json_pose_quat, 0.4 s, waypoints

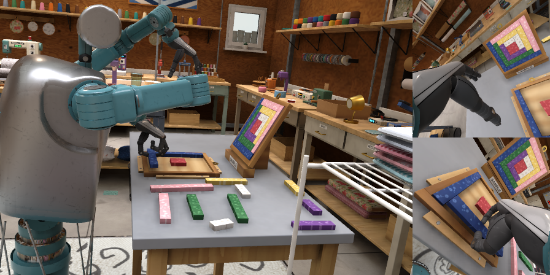R 360 18 29, -8 -16 -98, 96 -29 -3, 12, tips 17 28 107, 18 64 108, 6 44 63. L 510 114 312, 0 0 -100, -100 0 0, 96, tips 15 12 123, 21 -106 124, 4 -106 125. Base. Camera -106 -1160 411, 48 85 -23, 87 -48 8
{"right": {"position": [0.360, 0.018, 0.029], "rotation": [0.040, 0.800, 0.594, -0.079], "gripper": 0.012, "thumb": [0.017, 0.028, 0.107], "index": [0.018, 0.064, 0.108], "middle": [0.006, 0.044, 0.063]}, "left": {"position": [0.510, 0.114, 0.312], "rotation": [0.000, 0.707, -0.707, 0.000], "gripper": 0.096, "thumb": [0.015, 0.012, 0.123], "index": [0.021, -0.106, 0.124], "middle": [0.004, -0.106, 0.125]}, "base": [0.000, 0.000, 0.000]}

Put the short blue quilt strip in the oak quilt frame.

{"right": {"position": [0.361, 0.017, 0.016], "rotation": [0.038, 0.799, 0.594, -0.082], "gripper": 0.000, "thumb": [0.017, 0.032, 0.105], "index": [0.018, 0.059, 0.106]}}
